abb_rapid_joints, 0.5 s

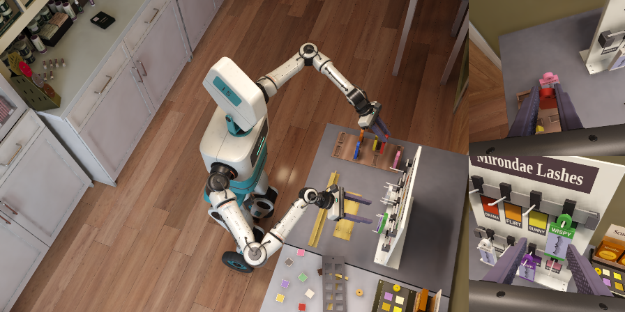R joints 74 45 -73 116 27 -65 64, 628 -124 289, 88 21 -43, 23 -97 0, 70. L joints 106 60 -112 98 73 -46 37, 632 315 204, 64 -11 -76, -18 -98 -1, 27. Torso joints 383. Base. Camera 590 -928 1897, -29 47 -83, 93 35 -13
T_ROB_R: MoveAbsJ [74.3,44.7,-72.7,116.0,27.1,-64.9,64.1], vmax, fine, tool0;
T_ROB_R: g_MoveTo 70.4;
T_ROB_L: MoveAbsJ [105.9,60.2,-112.2,98.1,73.3,-45.9,36.6], vmax, fine, tool0;
T_ROB_L: g_MoveTo 26.9;
Set_torso [383.2];
Set_base [0.0,0.0,0.0];

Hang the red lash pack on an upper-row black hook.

T_ROB_R: MoveAbsJ [74.5,55.2,-77.4,115.5,43.8,-36.7,43.9], vmax, fine, tool0;
T_ROB_L: MoveAbsJ [108.8,62.4,-108.1,107.4,87.3,-47.3,16.2], vmax, fine, tool0;
T_ROB_L: g_MoveTo 24.8;
Set_base [0.1,0.0,0.0];
